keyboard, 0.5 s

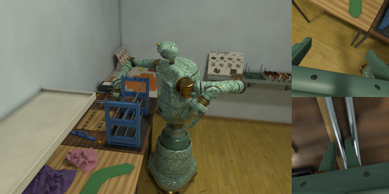R -239 971 1763, 0 100 1, 15 -1 99, 19. L 236 662 1014, -59 78 -22, -17 15 97, 110. Base. Camera 1004, 1 46 89, 100 -2 0

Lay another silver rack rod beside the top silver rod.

R> f4 x19
